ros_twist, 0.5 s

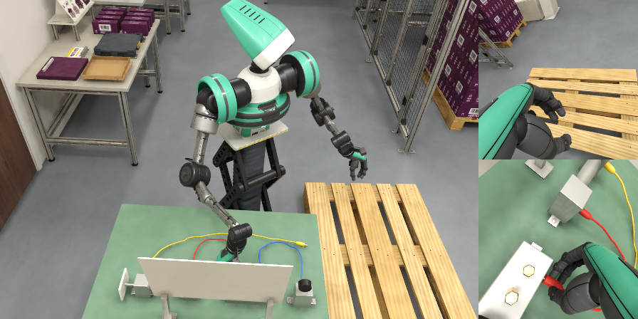R 479 -398 52, 27 31 -91, -53 -75 -41, 8, tips 15 37 123, 24 61 125, 6 61 124, -10 43 56, -22 41 51. L 377 293 134, 29 -11 -95, 4 -99 12, 27, tips 15 -26 124, 23 -68 125, 6 -68 125, -10 -40 66, -22 -39 59. Base. Camera 1204 -875 1380, -63 42 -66, 53 85 3

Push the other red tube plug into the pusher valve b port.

right_twist: {linear: {x: 0.006, y: -0.004, z: -0.001}, angular: {x: 0.00, y: 0.00, z: 0.00}}
right_gripper: {position: 0.000}
right_thumb: {thumb_x: 0.002, thumb_y: 0.001, thumb_z: 0.000}
right_index: {index_x: 0.000, index_y: 0.000, index_z: 0.000}
right_middle: {middle_x: 0.000, middle_y: -0.002, middle_z: -0.001}
right_ring: {ring_x: 0.000, ring_y: 0.000, ring_z: 0.000}
right_little: {little_x: 0.000, little_y: 0.000, little_z: 0.000}
left_twist: {linear: {x: 0.000, y: 0.000, z: 0.000}, angular: {x: 0.00, y: 0.00, z: 0.00}}
left_gripper: {position: 0.027}
left_thumb: {thumb_x: 0.000, thumb_y: 0.000, thumb_z: 0.000}
left_index: {index_x: 0.000, index_y: 0.000, index_z: 0.000}
left_middle: {middle_x: 0.000, middle_y: 0.000, middle_z: 0.000}
left_ring: {ring_x: 0.000, ring_y: 0.000, ring_z: 0.000}
left_little: {little_x: 0.000, little_y: 0.000, little_z: 0.000}
cmd_vel: {linear: {x: 0.000, y: 0.000}, angular: {z: 0.000}}
